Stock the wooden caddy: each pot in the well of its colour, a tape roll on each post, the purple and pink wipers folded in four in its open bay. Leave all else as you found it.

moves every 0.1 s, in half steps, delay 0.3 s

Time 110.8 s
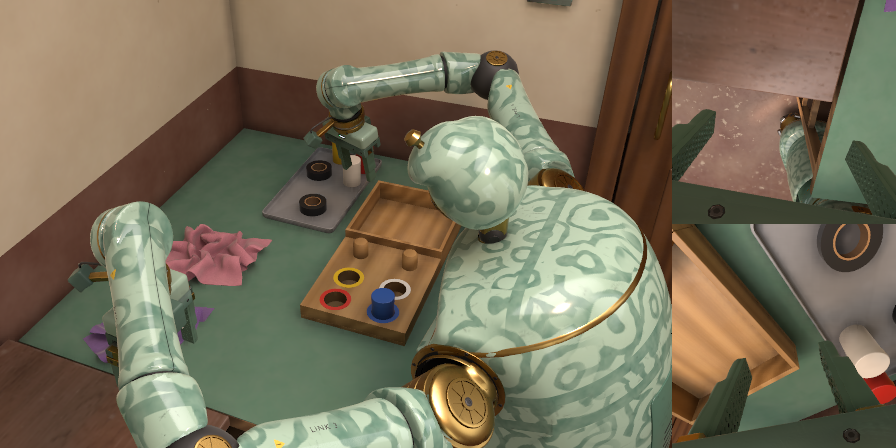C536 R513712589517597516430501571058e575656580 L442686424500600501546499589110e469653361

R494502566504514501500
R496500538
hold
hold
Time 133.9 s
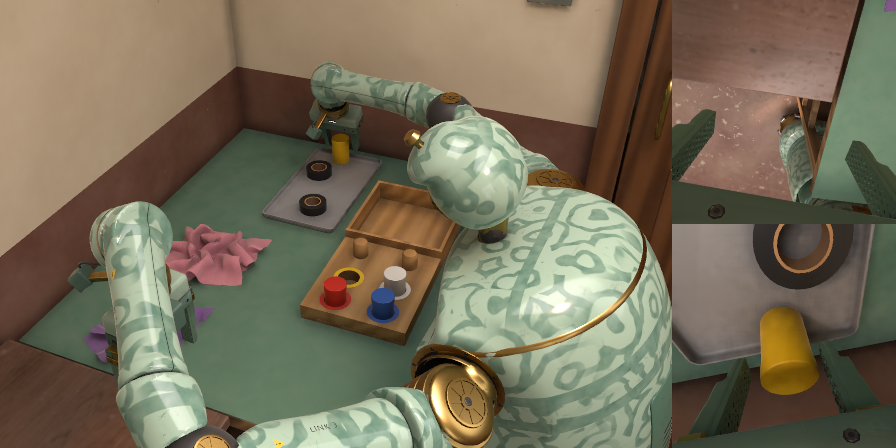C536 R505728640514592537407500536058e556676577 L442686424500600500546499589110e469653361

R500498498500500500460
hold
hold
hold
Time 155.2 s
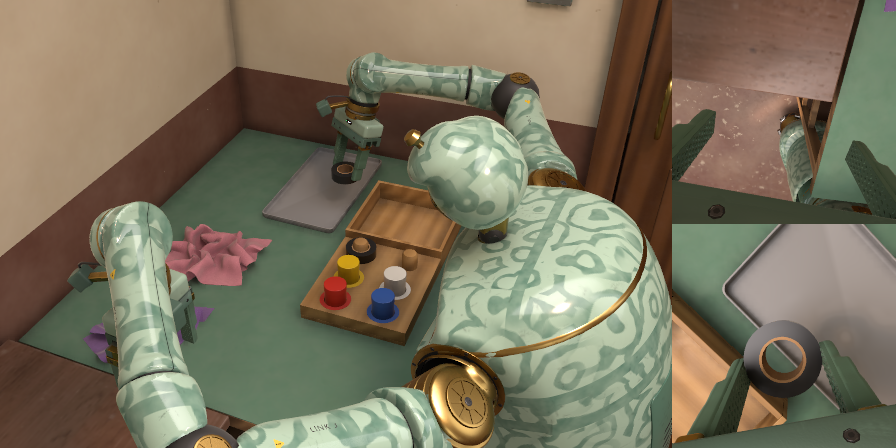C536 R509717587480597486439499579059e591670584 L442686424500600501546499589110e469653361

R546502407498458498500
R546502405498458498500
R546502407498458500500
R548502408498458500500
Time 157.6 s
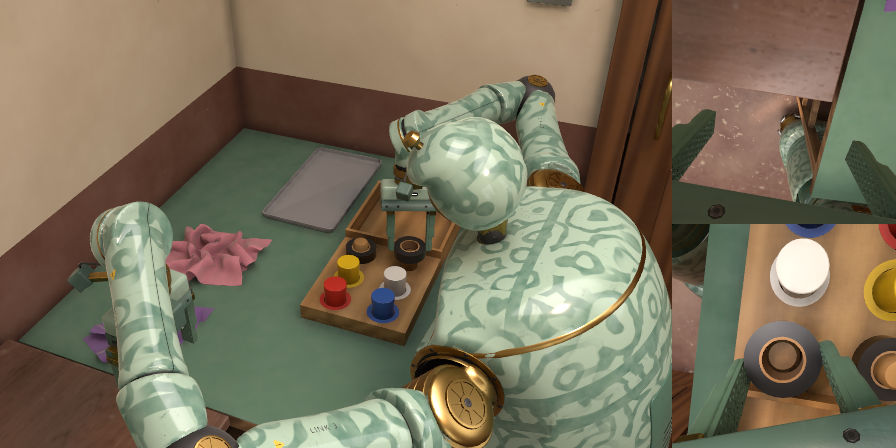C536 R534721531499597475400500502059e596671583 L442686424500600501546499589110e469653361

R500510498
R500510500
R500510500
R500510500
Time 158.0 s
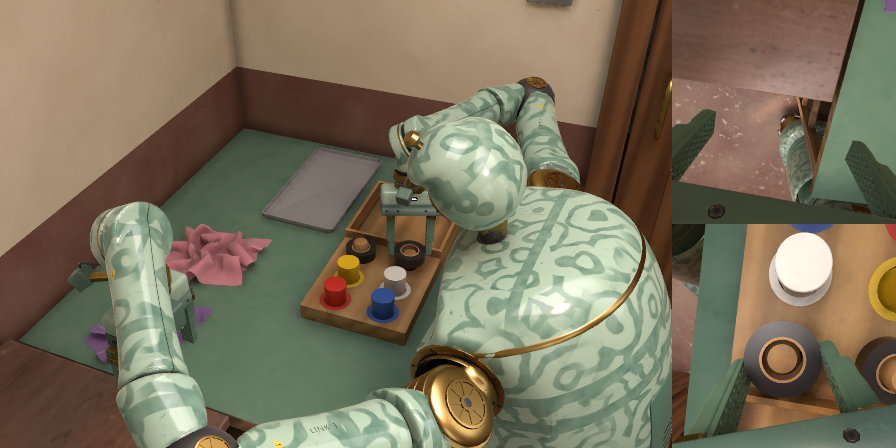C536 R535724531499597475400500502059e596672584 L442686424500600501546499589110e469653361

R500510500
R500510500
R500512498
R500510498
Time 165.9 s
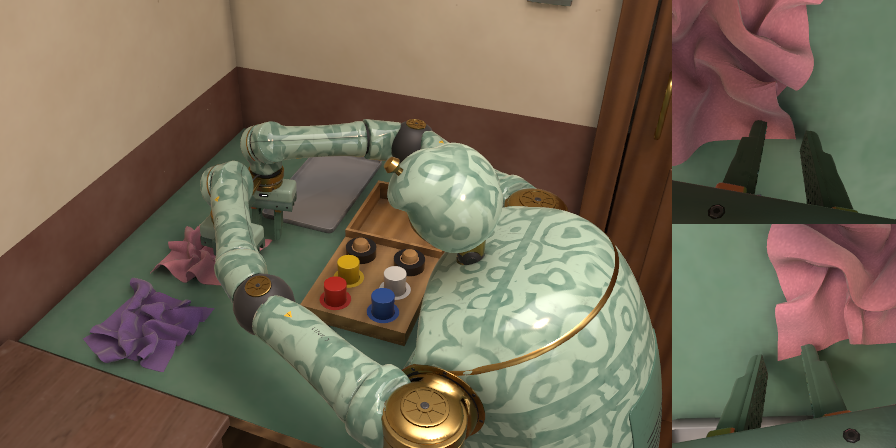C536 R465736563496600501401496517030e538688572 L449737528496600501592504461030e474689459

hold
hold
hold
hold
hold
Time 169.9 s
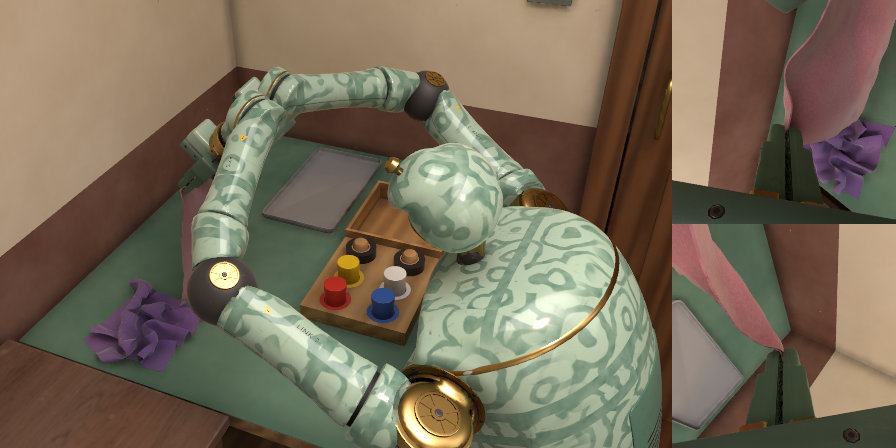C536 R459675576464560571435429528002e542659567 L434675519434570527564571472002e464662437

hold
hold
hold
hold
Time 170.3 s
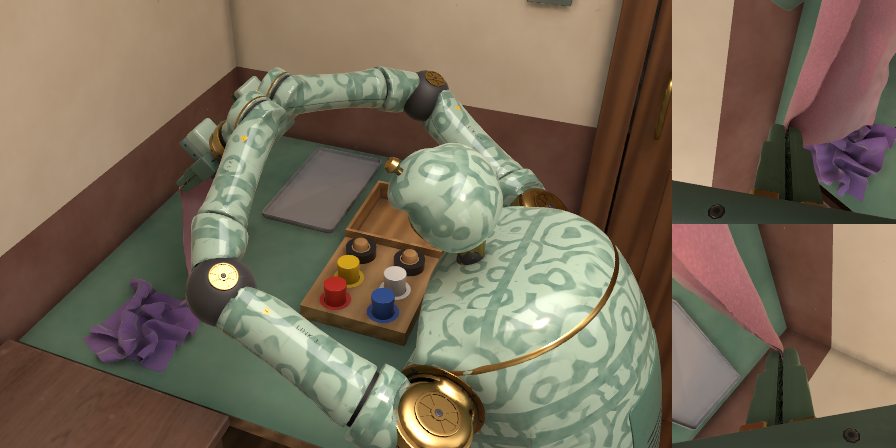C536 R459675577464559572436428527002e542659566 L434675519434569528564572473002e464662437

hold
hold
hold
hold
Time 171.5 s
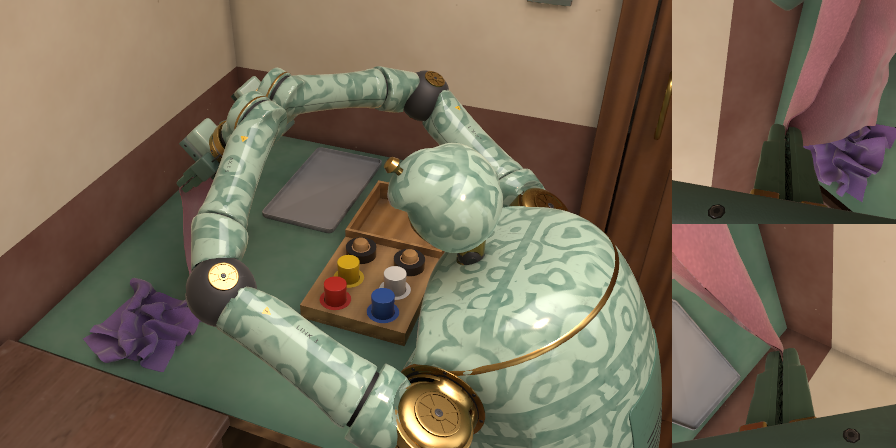C536 R459675577464559572436428527002e542659566 L434675519434569528564572473002e464662437

R516512491493496494500 L516512491497500493500
R534526483486490491500 L534528485493500486500
R547528479480488488500 L547532479492500482500
R552524478479488485500 L550526478490500480500
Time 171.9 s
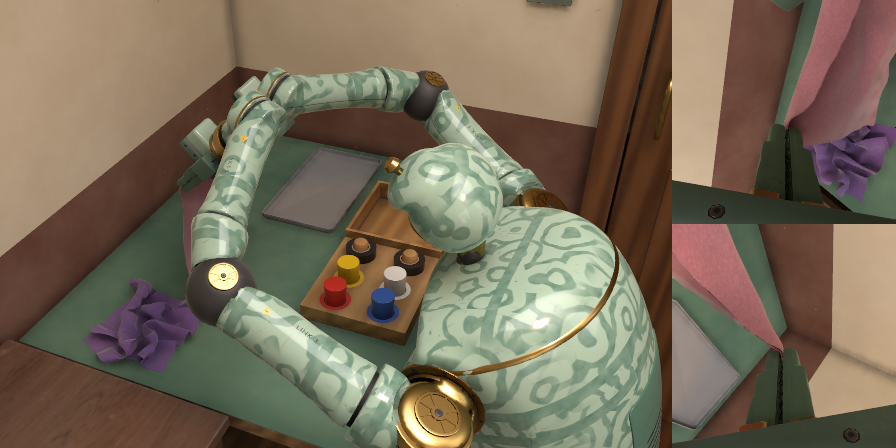C536 R460676576464561571435430528002e543659567 L435676519435571528565571472002e464662436

R552520476477488483500 L552520474490500480500
R554516477477490483500 L554516475490500478500
R558516477477490483500 L556516475490500478500
R560520476477490485500 L559520473490500480500
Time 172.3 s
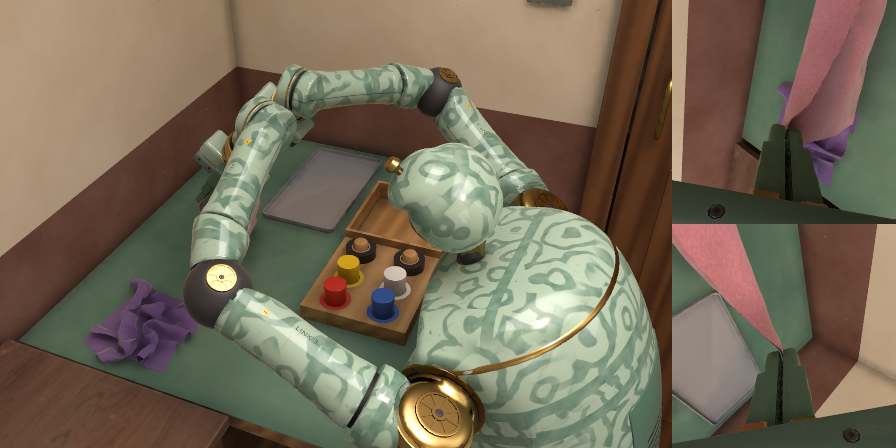C536 R469681572465574558426440531002e550659572 L445682514445580523574560468002e463660434

R563528474474490486500 L561528472490500480500
R567534473472490486500 L565534471490500480500
R569542472472490486500 L566542469490500480500
R567548471472492486500 L566548469490500480500
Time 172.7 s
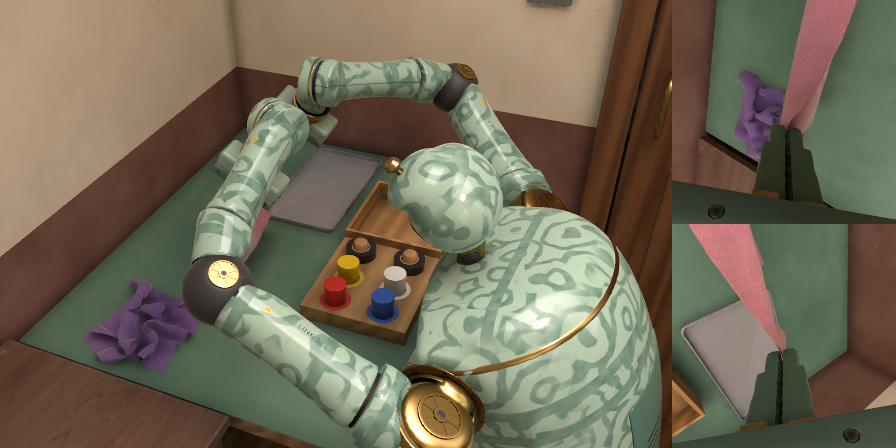C536 R479685567468584544419452534002e556659575 L455686510456588519580548465002e464657433

R563556474474494486500 L561556472490500480500
R556564477474494486500 L554562475490500480500
R536570485474494486500 L536568485490500480500
R509570496477494485500 L509568496492500480500
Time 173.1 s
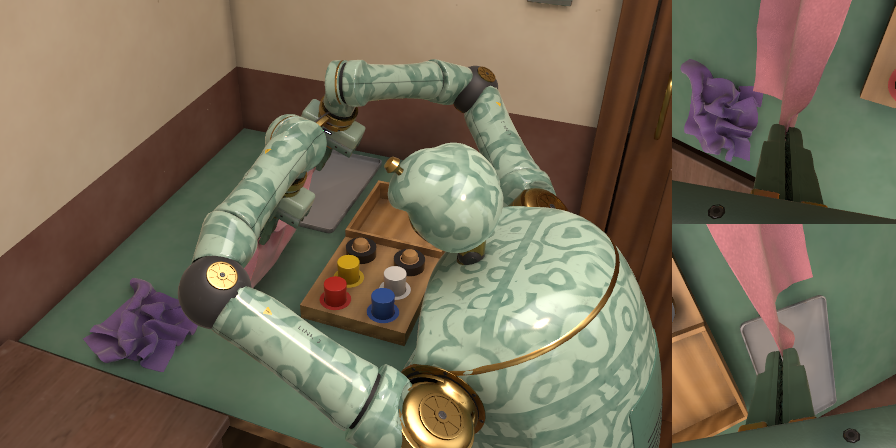C536 R493694562474593526414465536002e567663580 L468695504468594513586534463002e463656430

R473558511484498488500 L473558511493500484500
R446542522491500492500 L448542522496500489500
R438528524497500495500 L441528527
R445520521498500498500 L448522524500500498500e495540515
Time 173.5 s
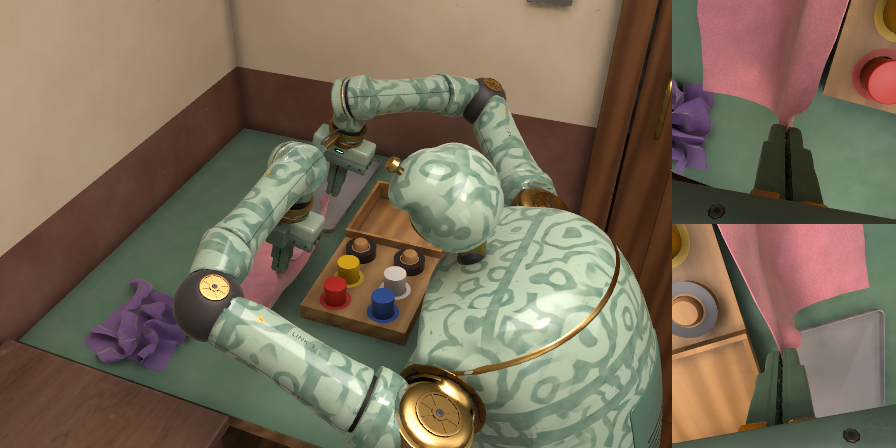C536 R497710560483598508409481538002e570673583 L472710503483598507590519461002e460665431

R467510511 L469510514
L487502505500500500500
hold
L502498498
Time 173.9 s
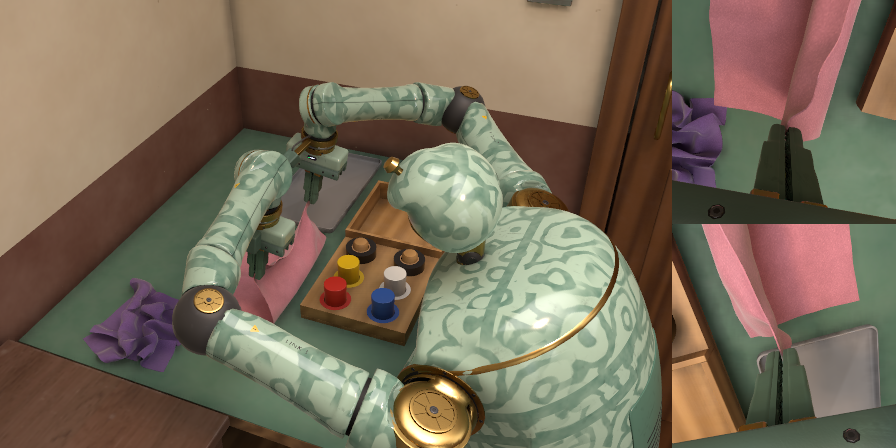C536 R487715564486599505409485538002e562675582 L462715507486599505591515461002e459671433

hold
hold
hold
hold
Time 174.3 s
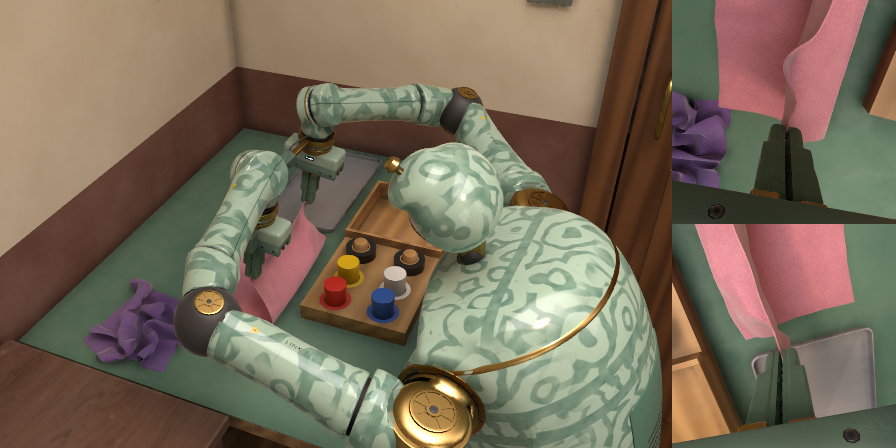C536 R486715565486599506409485538002e561675582 L461715507486599505591515461002e459673434

hold
hold
hold
hold
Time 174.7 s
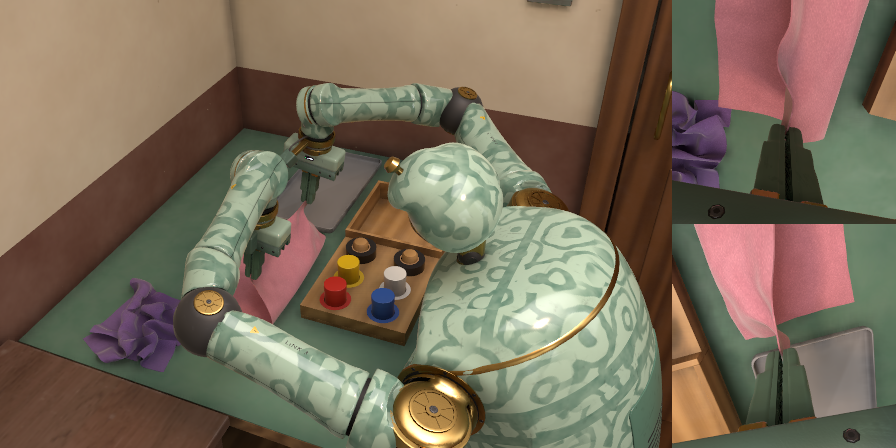C536 R486715565486599506409485538002e561675582 L461715507486599505591515461002e459673434

hold
R479510502500498498500 L483510505500498500500
R458522506 L463522509
R441534508500498500500 L450532512500498498500
R439534508500498502500 L449534512
R441536508500496502500 L449536512502496500500
R443538509 L450538512
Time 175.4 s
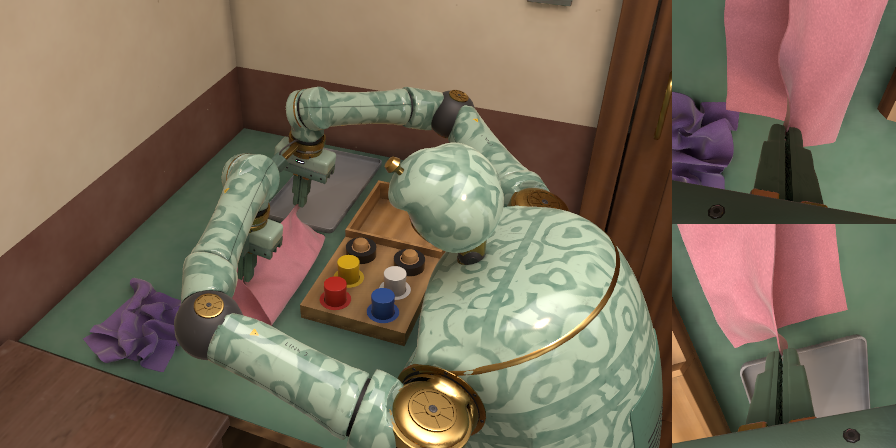C536 R479719566487599505408486537002e555677580 L455719508486599505591514462002e458677435

R453540509 L459540510
R466540507 L470540508
R476540507 L478538508
R480536506 L484536507
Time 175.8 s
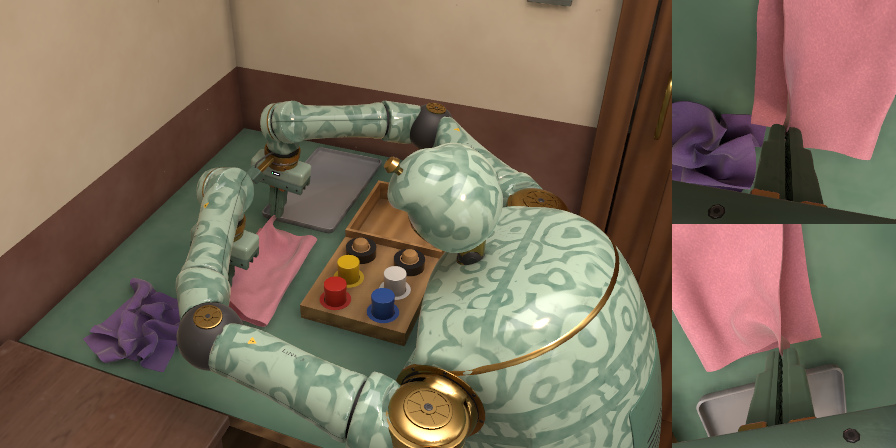C536 R467727568487599505408486536002e545683576 L445728511486599505592514464002e458684437

R489522502 L491522504
hold
L500498498
R502498500
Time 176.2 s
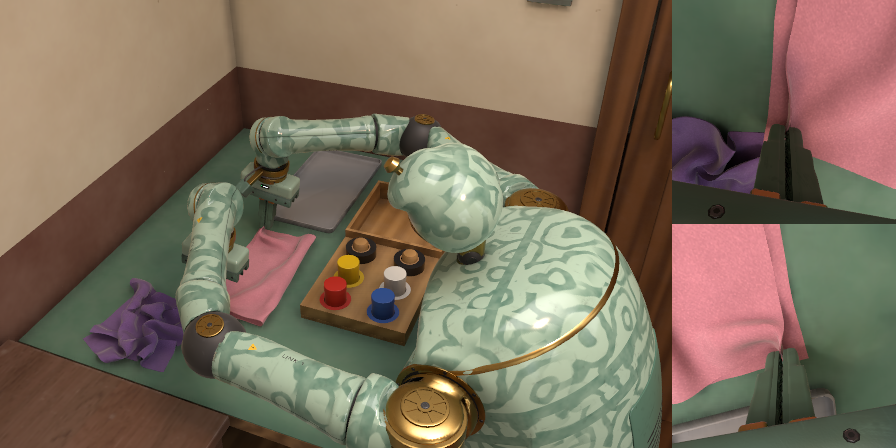C536 R463735569487599505408486536002e542687574 L441735512486599505592515463002e458689439

hold
hold
hold
hold
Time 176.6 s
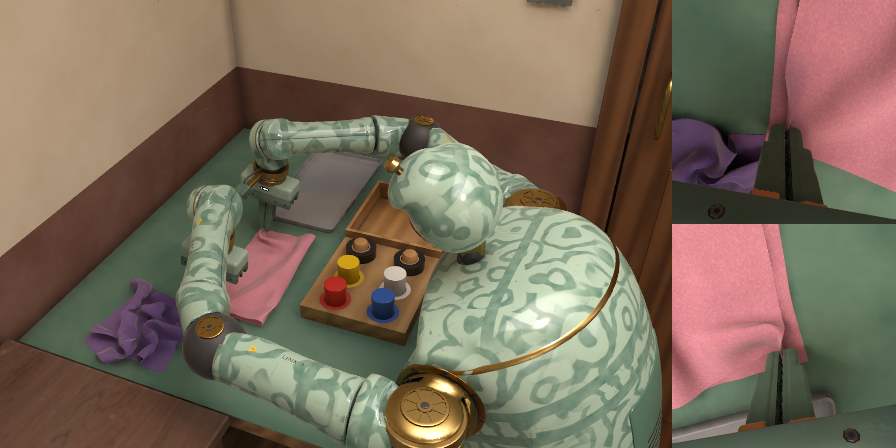C536 R463735569486599505408485536002e542687575 L441735512486599505592515463002e458689438

hold
hold
R503498507
R506498511
R506498509
R504498503
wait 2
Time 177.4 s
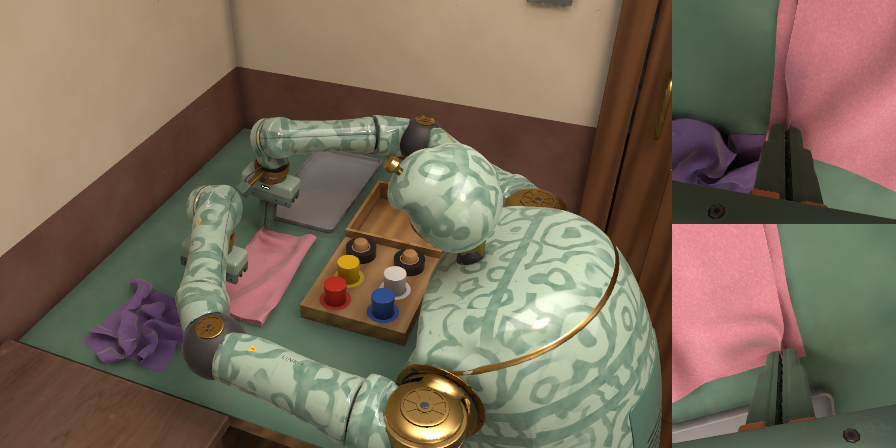C536 R464734571486599505408485536002e543687575 L441735512486599505592515463002e458689438

hold
hold
R500498500500500500526 L502498498500500500526
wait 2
R502498498 L500498500
hold
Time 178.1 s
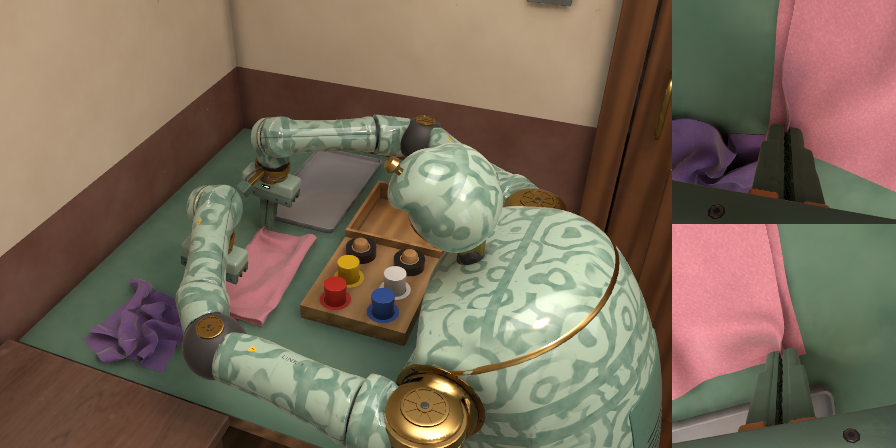C536 R464734571486599505408485536014e543687575 L441735512486599505592515463017e458689438

hold
hold
hold
R498470500 L498470502500498500500
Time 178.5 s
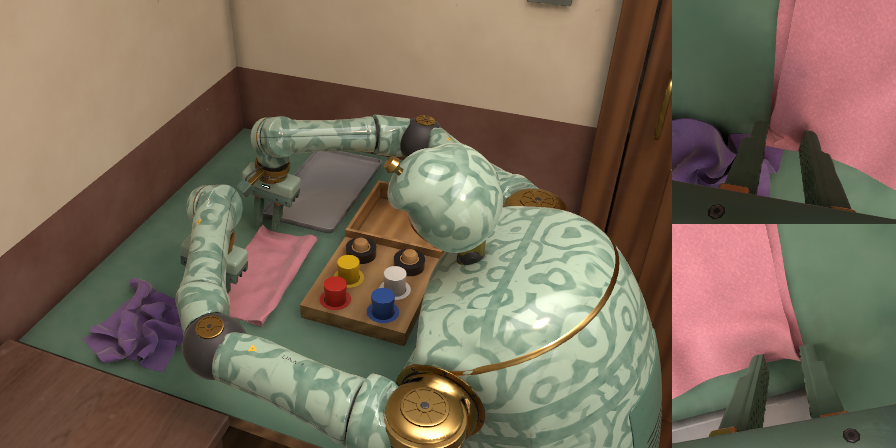C536 R464734571486599505408485536028e543687575 L441735512486599505592515463028e458689438

R496446499500504500500 L496446501500494500503
R502446498496526499500 L500446498503474496500
R509470498493550496500e497464493 L509470494504450493500
R511488496489562494500 L514488493502438490500
R513494495489564494500 L514494491502434490500
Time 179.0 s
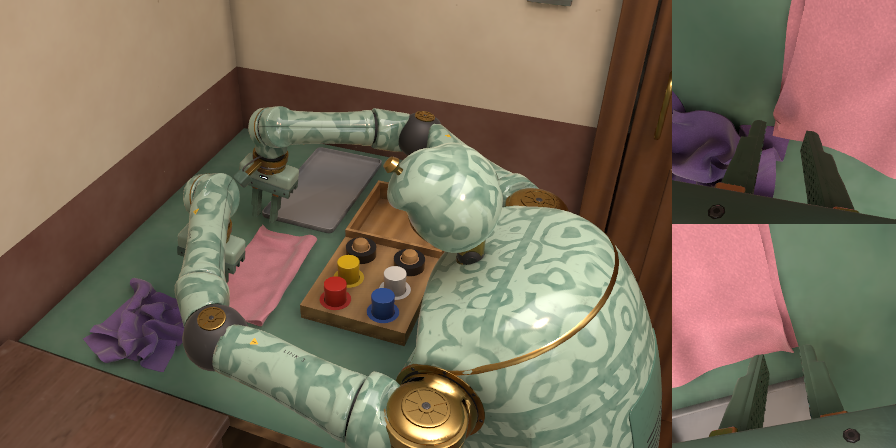C536 R463728571486599505409485538028e542684574 L440728512486599505593515467031e459685439

R513496495489566496500 L515494489504432491500
R513494495489566496500 L515494489504434491500
R513494495489566496500 L516496491504434491500
R513494495489566494500 L516494491504434491500
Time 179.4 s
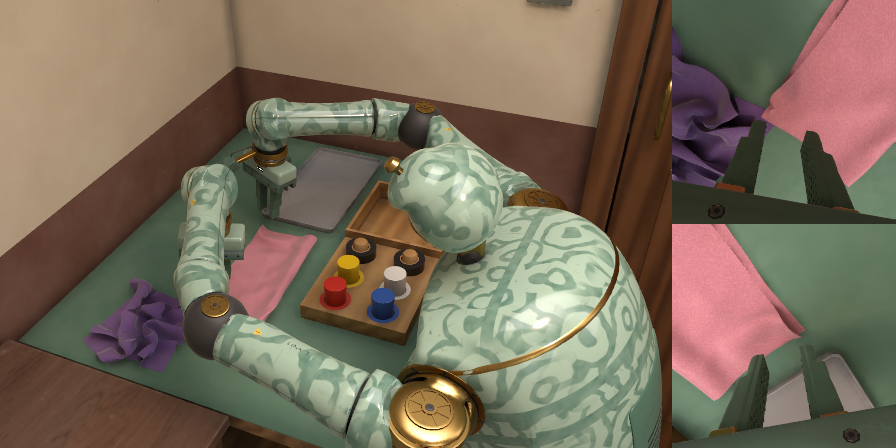C536 R466725570492600503439493579028e542678573 L443725511492600503598508517031e460679439

R513496495489566494500 L516494491504434489500
R512496492489566496500 L516494491504434489500
R511496494489566496500 L516496491504434491500
R511494494489564496500 L514494493504436491500
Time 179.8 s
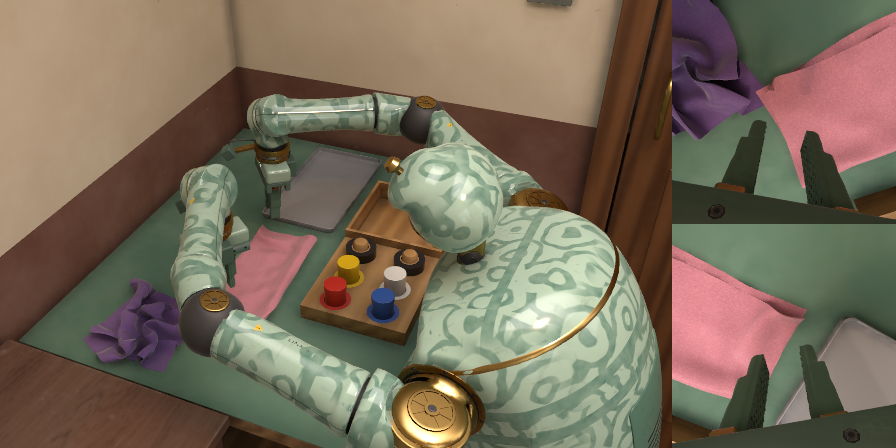C536 R468724569496600499482501598028e542674573 L446725509497600504579500561031e459675436

R509494494491552496500 L511496494504448493500
R509496496493540496500 L509496494501460494500
R504498499496522497500 L507496497501478496500
R502498498 L502498498500492498500
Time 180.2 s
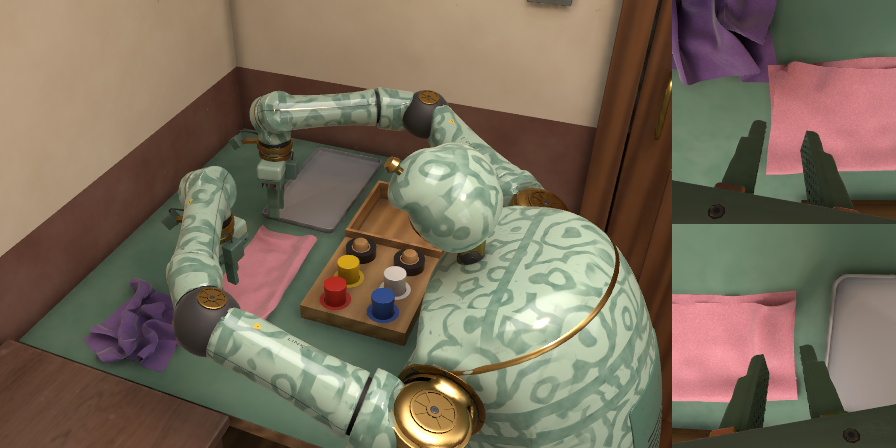C536 R470724568497600493526507596028e544672573 L448724508502600506546494589031e458672433

R500500498500500500500
hold
R502502498 L502502500
R501518496 L497520504
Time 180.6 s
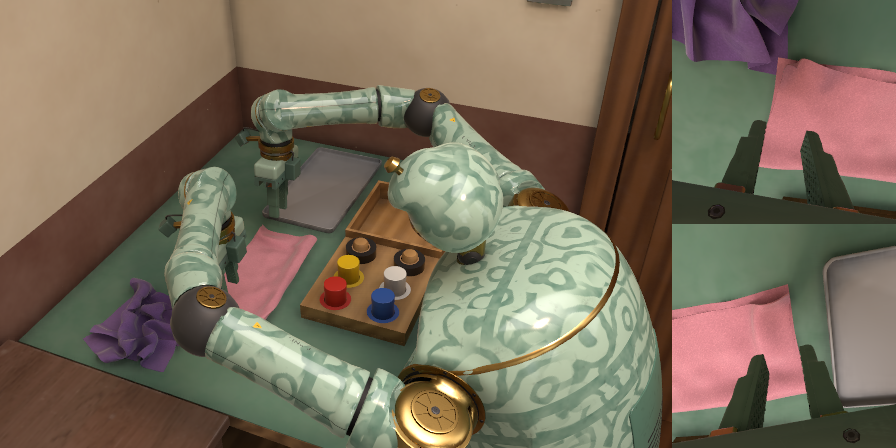C536 R471723568497600492536508593028e544671573 L449724507503600507536492593031e458671432

R499538494e500510502 L491538506
R497548493e497518504 L491548506
R499544494e497518504 L493544503
R501540496 L498540500
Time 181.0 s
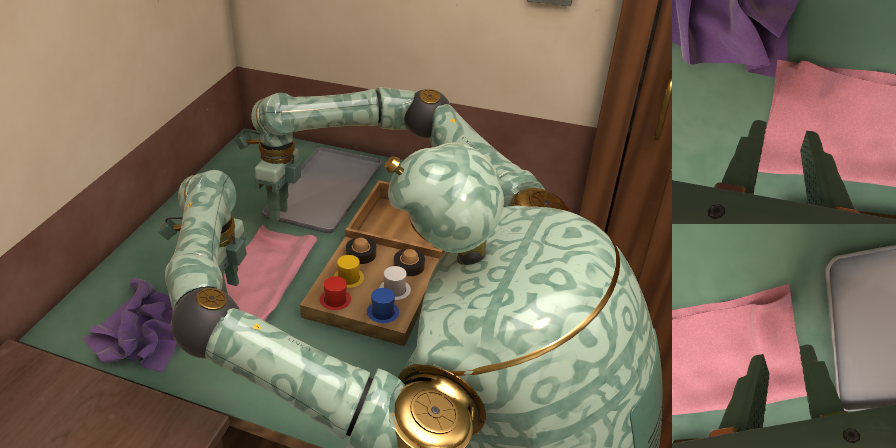C536 R471726567497600492535509593028e544672573 L449727508503600507536492593031e458672433

R500532498 L500532500
R500520500 L502520498
hold
hold
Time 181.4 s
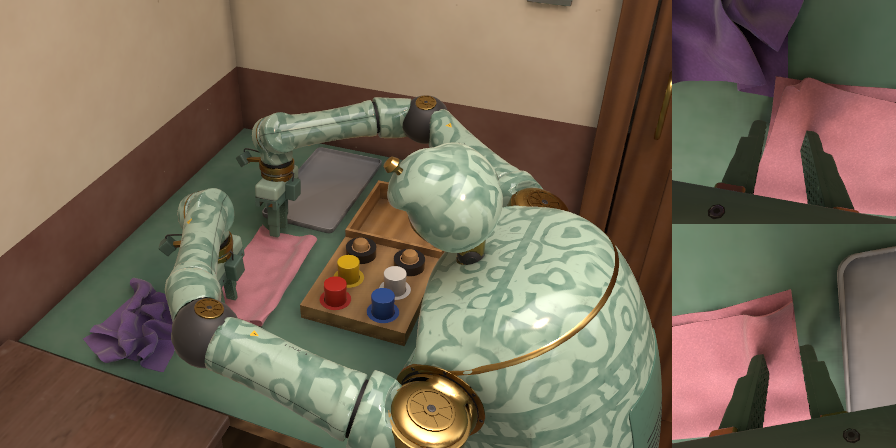C536 R470736566497600492535508593028e544676574 L447737509503600507536492593031e457679434

L500498500
hold
hold
R502500498
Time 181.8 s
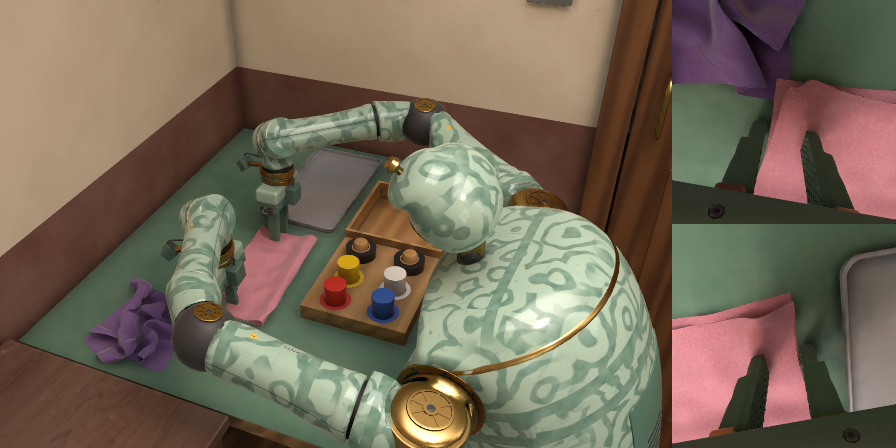C536 R470737566497600492535508593028e544677574 L447738508503600507536492593031e457679434

R502504498 L502502498
R500508498 L502508500
R500510498 L502510500
R499512496 L502512500
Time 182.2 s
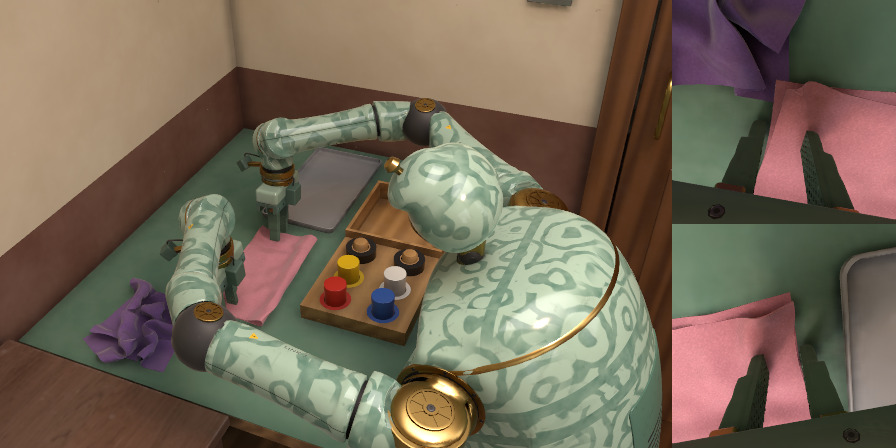C536 R470738566497600492535508593028e544677574 L447738509503600507536492593031e457679434

R499516494 L504512503
R498514491498500500490 L505512507500500498490
R496514489496500499490 L506512509
R495512487496500499490 L505512513503500496487
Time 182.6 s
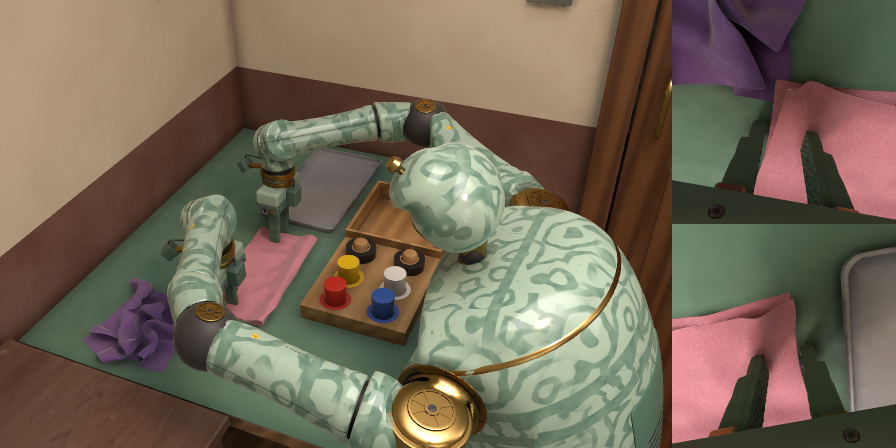C536 R470738566497600493535507593029e543677574 L447738509502600507537493593031e457680434

R495512485496500501490 L505510513
R494510480496500501491 L504510509502500498493
R497510487498500502494 L506510511500500500493
R496510489498500500494 L504510509
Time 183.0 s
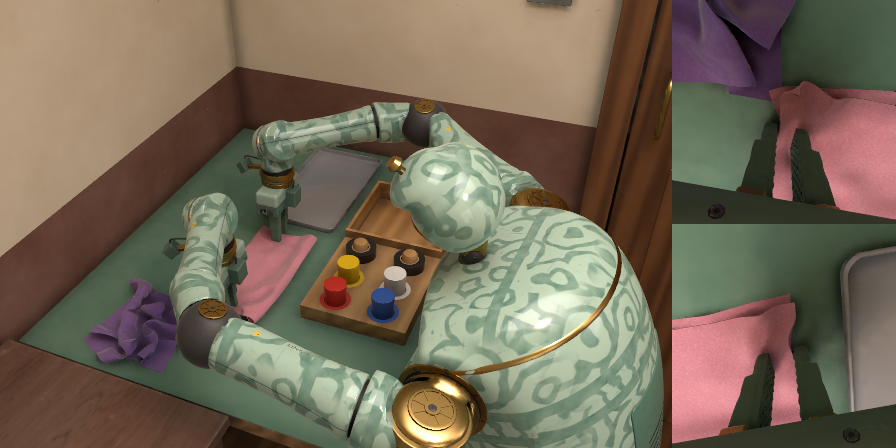C536 R470738565497600493536507593013e543677574 L448738510502600507536493593013e458680435

L505510507
R501514496
hold
hold
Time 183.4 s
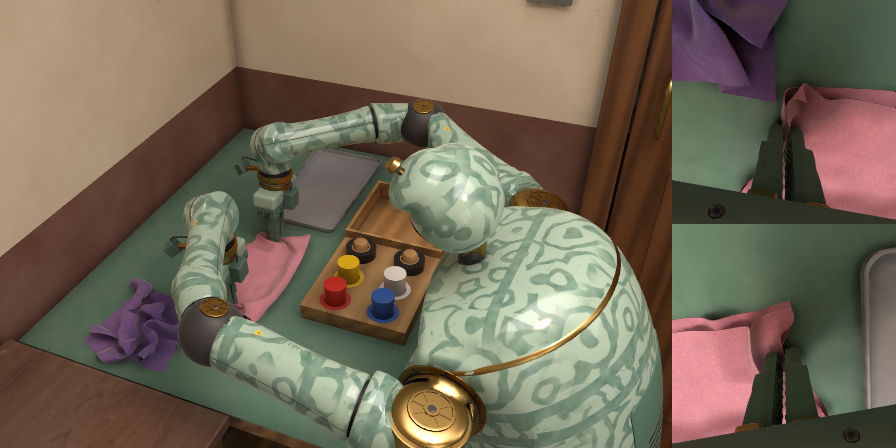C536 R469738563496600492535508593004e542677573 L448738511502600507536493593004e458680436

hold
R503488496498500500500 L505488507503500496500
R502464492496500499500 L506464509
R498436489496500501500 L506434511505500497500
R497418487496500501500 L508418510507500497500
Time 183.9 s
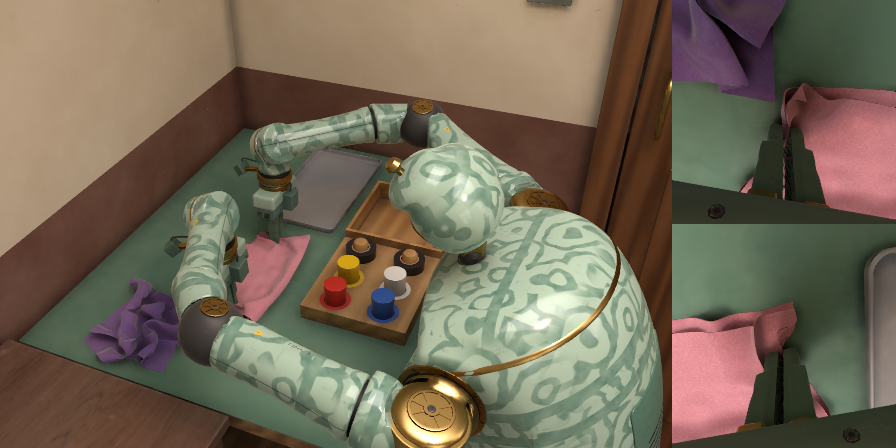C536 R469738563497600492536509593003e542677573 L448738512503600508536492593003e458680437

R499428487496500501500 L506428509507502497500
R498446491496500499500 L505446507
R499470496 L503470505502500498500
hold
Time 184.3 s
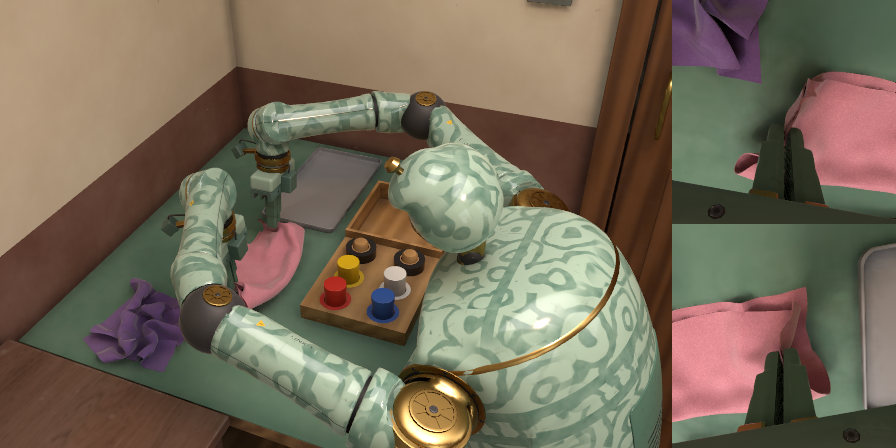C536 R468724561495599488536512593003e543671572 L449723514505599512536487592003e460673437

hold
hold
L500500498
hold
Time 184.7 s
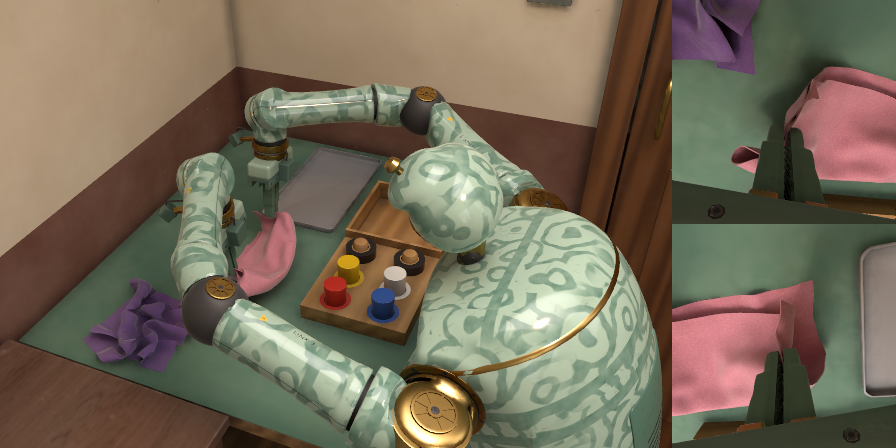C536 R468720560496599488536513592003e542669571 L450720515505599513536486592003e461671438

L500500498
R502500498
L500500498
hold
R500500500
hold
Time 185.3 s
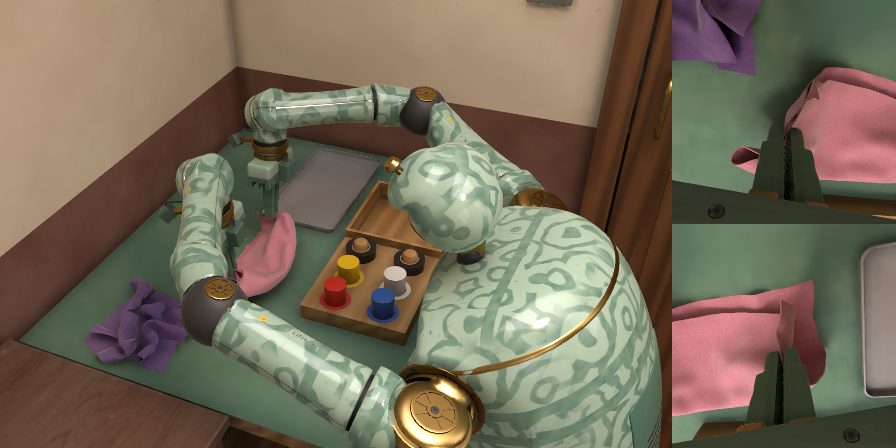C536 R468720560496599487536513592003e542669571 L449720515505599513536486592003e461671437

R502512502
R500532508502500500500
R500548512504500501500
R500554510504500501500
R503550505504500501500
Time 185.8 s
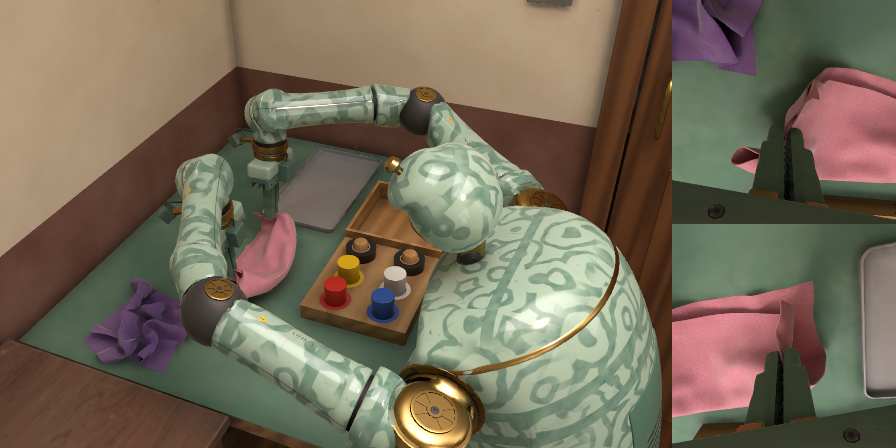C536 R468722561496599488536513592003e542671572 L449720514505599513536486592003e460671437

R506542499
R505528495
R503512496
hold
